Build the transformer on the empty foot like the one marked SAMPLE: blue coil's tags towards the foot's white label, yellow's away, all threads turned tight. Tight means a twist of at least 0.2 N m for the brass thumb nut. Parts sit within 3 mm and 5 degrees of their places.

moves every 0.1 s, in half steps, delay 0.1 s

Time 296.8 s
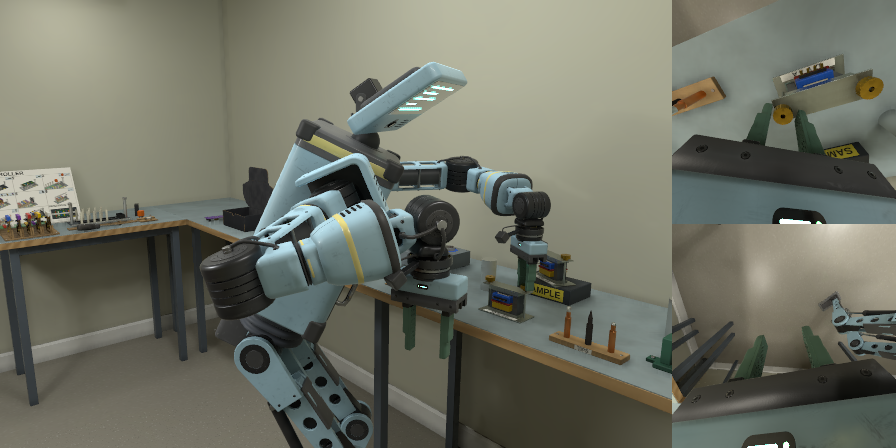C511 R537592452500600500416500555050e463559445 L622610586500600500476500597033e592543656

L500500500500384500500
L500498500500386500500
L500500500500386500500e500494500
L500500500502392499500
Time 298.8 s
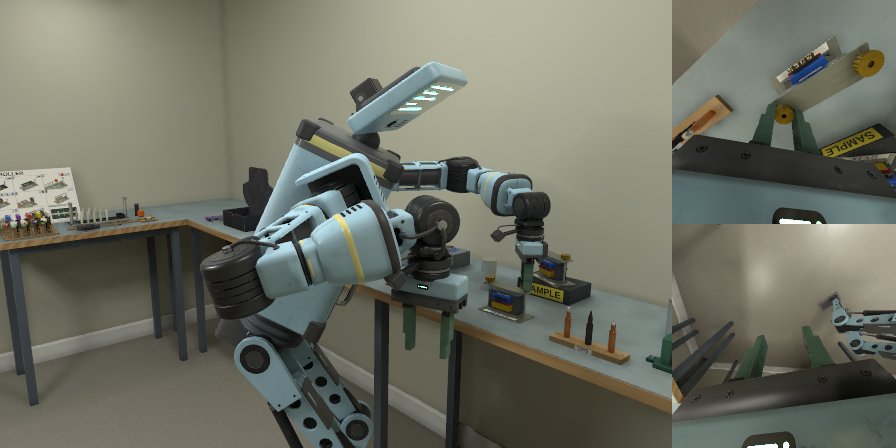C511 R537592452500600500416500555050e463559445 L622610586500600500525500597024e592544656

L498500501500614500500
L498500501501614502500
L499500503501614502500e498500501
L499500503501614502500
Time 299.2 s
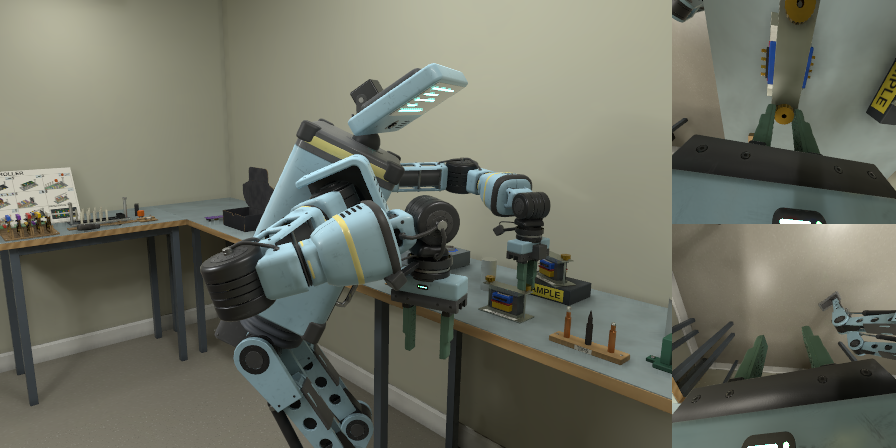C511 R537592452500600500416500555050e463559445 L622610586501600500589500545024e593545657

L499500503501614502500
L499500503500614500500e502500499
L499500503501614502500
L499500503501614502500
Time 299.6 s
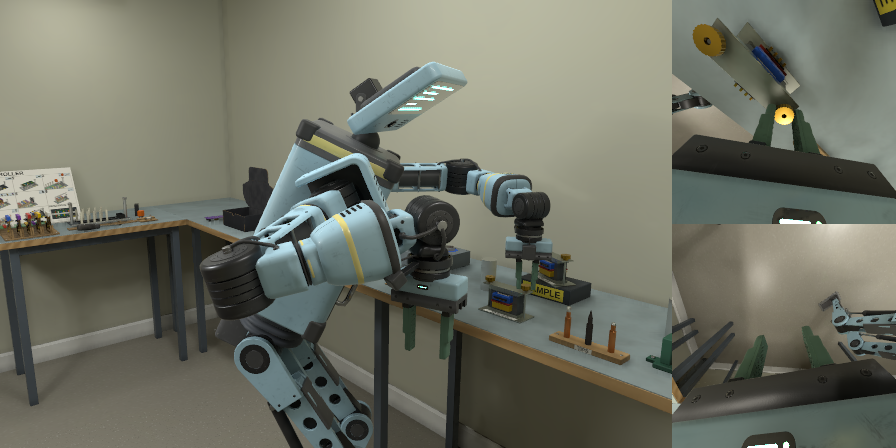C511 R537592452500600500416500555050e463559445 L622610586500600500588499452024e593545657

L499500503500612500500e500498500
L501500502500612500500
L501500502500614500500
L501500502500614500500e500500500
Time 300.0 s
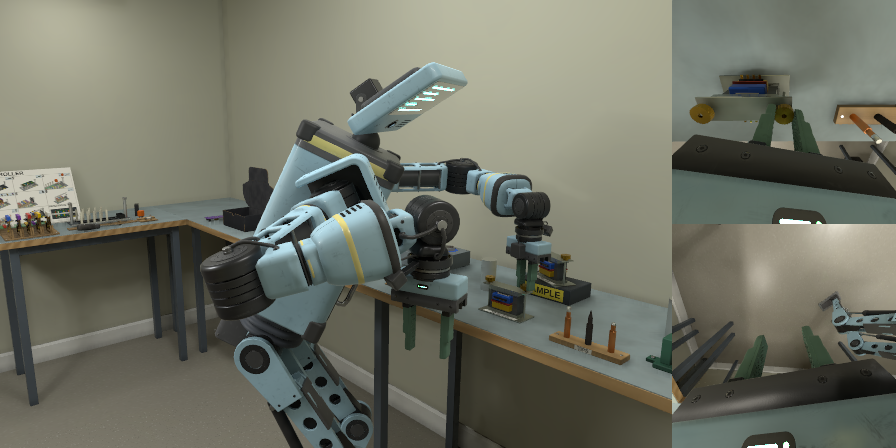C511 R537592452500600500416500555050e463559445 L622610586500600500533500406024e592545657

L501500502500614500500
L500500500500614500500
L500500500500614500500e501498497
L500500500500606500500
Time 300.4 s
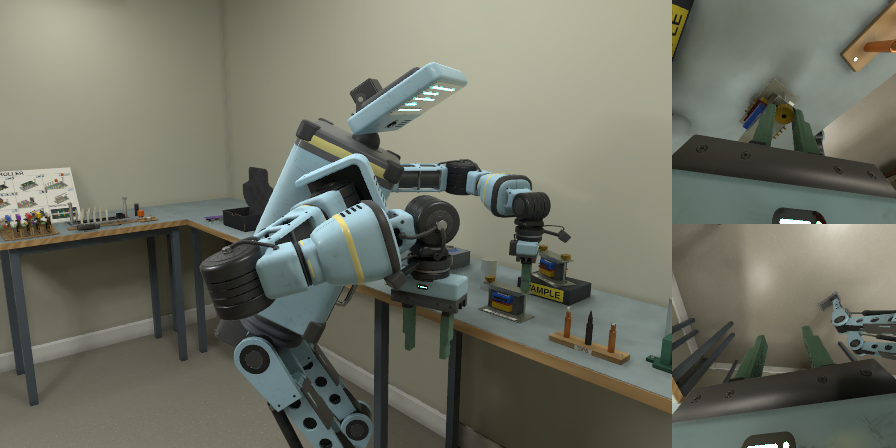C511 R537592452500600500416500555050e463559445 L622610586500600500441500419024e592546657

L500500500500566500500
L500500500500524500500
hold
hold
